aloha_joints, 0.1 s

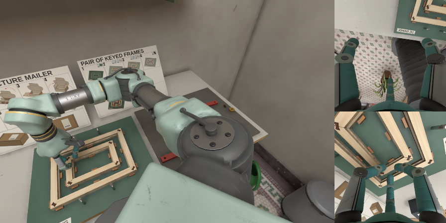R joints 74 38 -78 102 -141 116 126, 498 -184 100, 1 0 -100, 21 98 0, 23, tips 0 -19 147, 17 10 146, -17 10 147. L joints 108 27 -94 108 -108 109 -45, 444 86 279, 0 0 -100, 0 -100 0, 142, tips 0 82 147, 71 -41 147, -71 -41 147. Torso joints 440. Base. Head -65 44. Camera 61 -75 619, 29 -65 -70, -91 -42 0
[1.894, 0.470, -1.633, 1.881, -1.885, 1.901, -0.779, 1.00, 0.000, 0.082, 0.147, 0.071, -0.041, 0.147, -0.071, -0.041, 0.147, 1.285, 0.656, -1.361, 1.781, -2.469, 2.021, 2.203, 0.16, 0.000, -0.019, 0.147, 0.017, 0.010, 0.146, -0.017, 0.010, 0.147, 0.440, 0.000, 0.000, 0.000, -1.141, 0.772]

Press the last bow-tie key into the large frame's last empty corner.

[1.893, 0.469, -1.634, 1.879, -1.886, 1.901, -0.781, 1.00, 0.000, 0.082, 0.147, 0.071, -0.041, 0.147, -0.071, -0.041, 0.147, 1.270, 0.838, -1.372, 1.944, -2.426, 1.980, 2.056, 0.16, 0.000, -0.020, 0.146, 0.016, 0.010, 0.146, -0.016, 0.010, 0.146, 0.440, 0.000, 0.000, 0.000, -1.141, 0.772]
